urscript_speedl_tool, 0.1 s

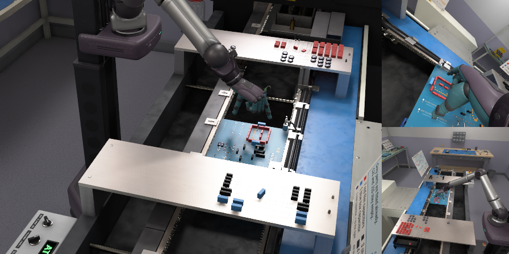R 217 987 1517, 7 100 -1, 95 -7 -31, 72, tips 15 -12 123, 15 105 124, 7 43 74, -10 40 66, -21 40 59. Base. Camera 1196, 1 57 82, 100 -1 0

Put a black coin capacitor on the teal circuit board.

speedl(in_tool([0.001, 0.003, -0.050, 0.00, 0.00, 0.00]), a=5)
rq_move(70)
set_thumb([0.005, 0.019, 0.014])
set_index([0.000, -0.051, 0.010])
set_middle([0.000, 0.000, 0.000])
set_ring([0.000, 0.000, 0.000])
set_little([0.000, 0.000, 0.000])
set_base([0.000, 0.000, 0.00])
